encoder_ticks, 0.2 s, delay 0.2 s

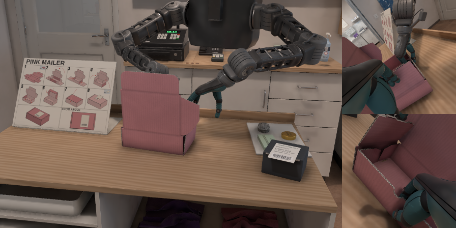R joints 65 30 -88 91 43 -55 46, 570 -36 34, -4 -3 -100, 89 44 -5, 0, tips 16 41 123, 21 55 123, 6 51 124, -12 51 122. L joints 67 44 -72 78 106 -62 -55, 599 168 137, 1 -7 -100, -19 98 -7, 77, tips 15 -3 124, 20 -95 127, 4 -94 125, -12 -96 121. Torso joints 417. Base. Camera 1666 606 547, -83 -45 -34, -47 88 0
2783,2389,1051,3088,2540,1426,2572,0,16,41,123,21,55,123,6,51,124,-12,51,122,2813,2543,1231,2939,3259,1338,1420,77,15,-3,124,20,-95,127,4,-94,125,-12,-96,121,417,0,0,2048

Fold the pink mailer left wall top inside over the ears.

2777,2388,1046,3083,2538,1429,2573,0,15,70,108,20,40,117,5,37,117,-12,50,122,2820,2500,1203,2919,3248,1368,1438,68,15,-11,124,21,-104,125,4,-85,125,-12,-87,121,417,0,0,2048
